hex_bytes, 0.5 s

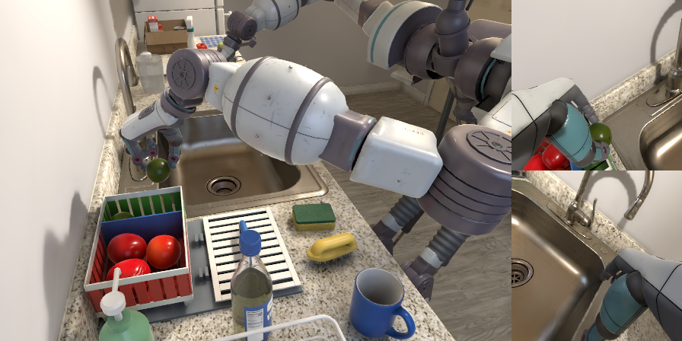R -148 489 1266, 1 100 1, -92 1 -39, 84, tips 22 -14 152, 22 127 154, 8 54 93. L -220 406 645, -2 98 19, 100 1 6, 24, tips 23 -27 153, 22 -87 154, 9 -56 78. Base. Camera 1496, -1 55 83, 100 1 0

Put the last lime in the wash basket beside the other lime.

8008008008008008004D180080080080080080080080080063E7547B07EF80682AEBB800800800800800800800800800800800800
